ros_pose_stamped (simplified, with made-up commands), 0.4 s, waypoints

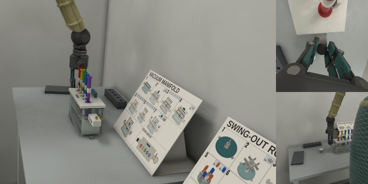R 679 -87 134, -1 0 -100, -88 48 1, 27. Camera 124 -1520 576, 51 82 -28, 86 -50 10
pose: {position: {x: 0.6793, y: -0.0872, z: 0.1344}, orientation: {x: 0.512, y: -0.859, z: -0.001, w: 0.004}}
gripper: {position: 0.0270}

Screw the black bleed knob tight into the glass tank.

pose: {position: {x: 0.6802, y: -0.0860, z: 0.1341}, orientation: {x: 0.593, y: -0.805, z: -0.001, w: 0.005}}
gripper: {position: 0.0423}
